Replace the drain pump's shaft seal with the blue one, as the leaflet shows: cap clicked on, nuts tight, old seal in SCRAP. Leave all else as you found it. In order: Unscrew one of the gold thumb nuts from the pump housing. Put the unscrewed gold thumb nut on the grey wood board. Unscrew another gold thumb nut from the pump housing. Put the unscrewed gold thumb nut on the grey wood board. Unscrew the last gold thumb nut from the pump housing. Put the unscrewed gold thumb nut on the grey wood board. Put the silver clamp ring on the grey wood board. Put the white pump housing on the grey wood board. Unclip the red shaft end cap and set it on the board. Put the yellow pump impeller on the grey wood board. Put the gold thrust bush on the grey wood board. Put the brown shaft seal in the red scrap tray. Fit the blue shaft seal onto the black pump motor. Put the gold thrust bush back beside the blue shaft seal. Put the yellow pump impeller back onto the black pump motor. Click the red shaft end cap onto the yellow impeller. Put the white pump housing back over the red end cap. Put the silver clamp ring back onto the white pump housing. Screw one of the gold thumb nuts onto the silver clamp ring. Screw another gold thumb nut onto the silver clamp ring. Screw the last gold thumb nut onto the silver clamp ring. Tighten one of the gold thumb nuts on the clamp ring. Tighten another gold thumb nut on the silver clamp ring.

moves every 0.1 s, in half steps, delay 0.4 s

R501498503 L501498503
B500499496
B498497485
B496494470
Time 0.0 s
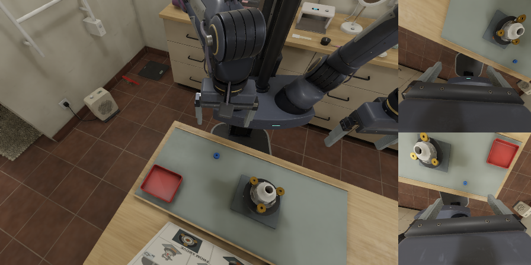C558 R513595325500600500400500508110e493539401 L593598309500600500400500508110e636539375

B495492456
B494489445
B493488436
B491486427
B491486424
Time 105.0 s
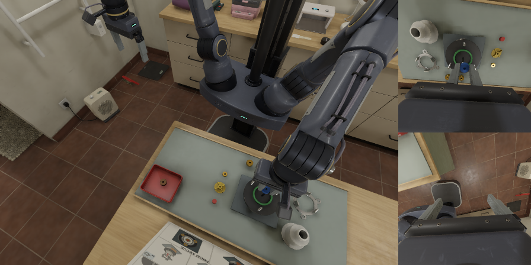C558 R439595400500600500418500557110e487539462 L546632289500600500408500540023e589545348

hold
hold
L499500502
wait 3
L502502501
L503504502
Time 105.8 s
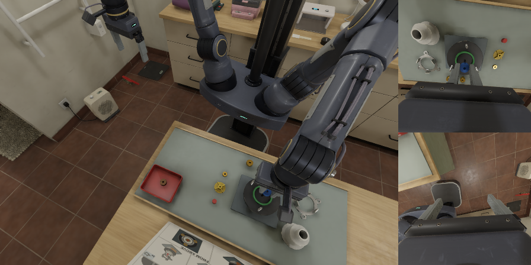C558 R439595400500600500418500557110e487539462 L546632289500600500408500540023e589545348

L503506502
L502504501
hold
hold
L501500503
L500498504
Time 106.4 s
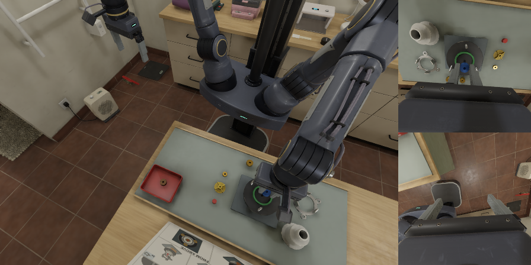C558 R439595400500600500418500557110e487539462 L546633289500600500408500540023e589545348

hold
L500498500
hold
L503498499
hold
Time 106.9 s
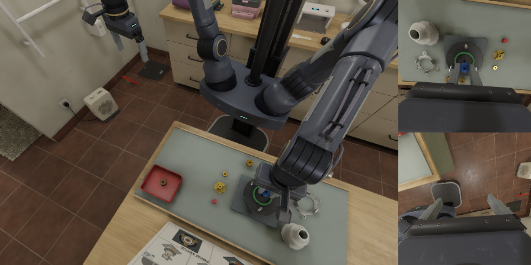C558 R439595400500600500418500557110e487539462 L546634289500600500408500540023e589545348

L504498500
L505498503
L504498505
L501498505
hold
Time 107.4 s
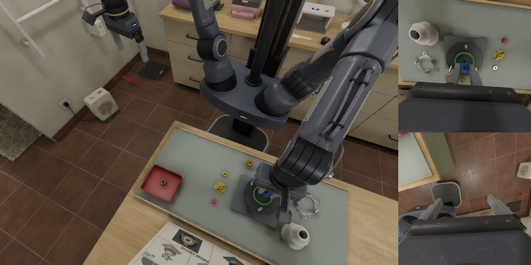C558 R439595400500600500418500557110e487539462 L546634289500600500408500540023e589546348

L501500503
L502502501
hold
L502500501
hold
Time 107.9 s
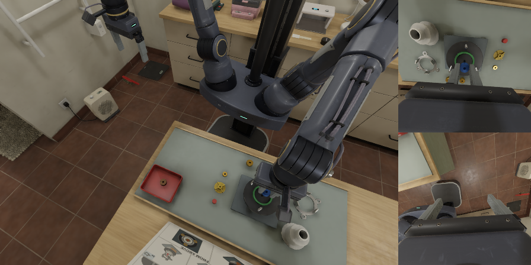C558 R439595400500600500418500557110e487539462 L546634289500600500408500540023e589545348

hold
L502510501
L502522501
L502530501
L501532503
L502526501
L502518501500500500510
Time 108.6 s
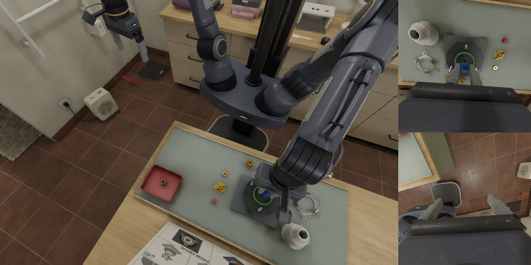C558 R439595400500600500418500557110e487539462 L546635289500600500408500540023e589546347

L502508501500500500504
L501502503
hold
hold
hold
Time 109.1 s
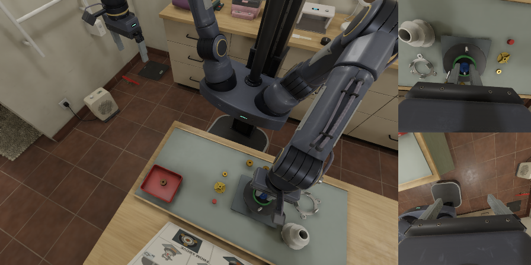C558 R439595400500600500418500557110e487539462 L546642289500600500408500540023e587547345

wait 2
L502486501
L502474501
L502464501
L498458503
L485456514
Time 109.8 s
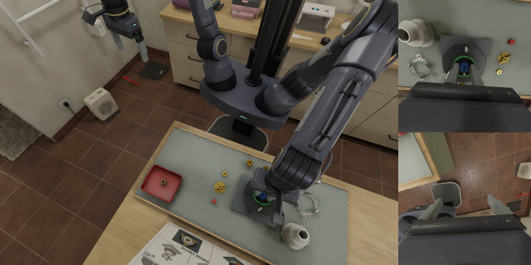C558 R439595400500600500418500557110e487539462 L546642289500600500408500540027e587547346

L468460530
L446480549
L429504562
L422526570
L427542566
